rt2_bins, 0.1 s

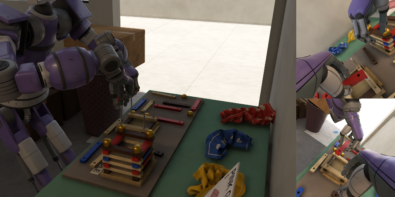R 466 -124 187, 0 0 -100, 1 100 0, 28, tips 14 25 124, 24 68 125, 6 68 125, -10 40 66. L 421 23 166, 0 0 -100, -99 11 0, 15, tips 15 -33 124, 24 -62 125, 7 -62 125, -10 -43 56. Base. Camera 922 -1007 634, -34 85 -39, 93 37 1

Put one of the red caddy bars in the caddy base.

0 128 128 128 128 128 128 182 128 128 128 128 128 128 128 128 128 128 128 128 127 126 124 128 128 134 255 128 128 128 128 128 128 128 128 128 128 128 128 128 128 128
